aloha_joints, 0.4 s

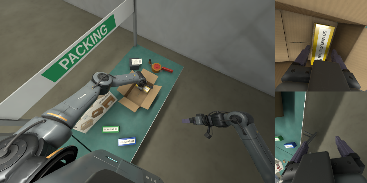R joints 36 60 -51 96 -80 -7 95, 392 -327 1004, -11 29 -95, 33 -89 -31, 94. L joints 62 10 -107 46 -42 -12 -154, 592 112 860, 26 -5 -97, 95 -18 26, 73. Torso joints 621. Base. Head 22 69. Camera 211 21 1728, 33 13 -93, 38 -93 0
[1.090, 0.169, -1.876, 0.799, -0.731, -0.208, -2.692, 0.77, 0.631, 1.045, -0.887, 1.679, -1.404, -0.122, 1.658, 1.00, 0.621, 0.000, 0.000, 0.000, 0.385, 1.202]

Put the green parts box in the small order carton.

[1.247, 0.316, -1.826, 1.139, -0.900, -0.288, -2.547, 0.77, 0.631, 1.045, -0.887, 1.678, -1.404, -0.123, 1.658, 1.00, 0.622, 0.000, 0.000, 0.000, 0.383, 1.202]
